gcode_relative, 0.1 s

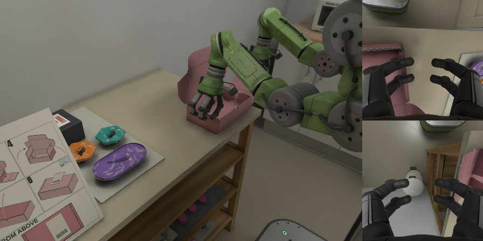R 499 -280 62, 1 10 -100, -1 100 9, 44, tips 18 -31 131, 18 29 130, -18 29 130, -18 -31 131. L 464 141 71, 0 31 -95, -1 95 31, 30, tips 18 23 130, 18 -23 132, -18 -24 132, -18 23 130. Base. Camera -2 785 603, 54 -62 -57, -75 -67 1

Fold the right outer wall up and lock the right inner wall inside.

T1 G91 G1 X-0.9 Y13.5 Z6.2 A0.3 B-0.6 C-0.1 S45.6
T2 G91 G1 X-0.1 Y-0.4 Z0.1 A0.0 B0.0 C0.0 S42.6
